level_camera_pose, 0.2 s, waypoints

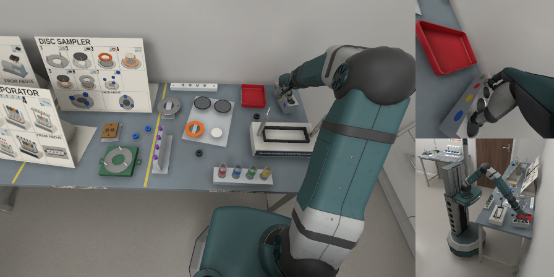R 351 622 622, 33 94 6, -19 0 98, 48, tips 16 3 125, 16 90 126, 6 44 64. Base. Camera 1462, 0 85 53, 100 0 0
R588655406533594506481500598048t500500500i500500500m500500500 B500500500

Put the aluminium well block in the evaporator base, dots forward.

R581646402533594507478500598034t501534497i502464495m500500499
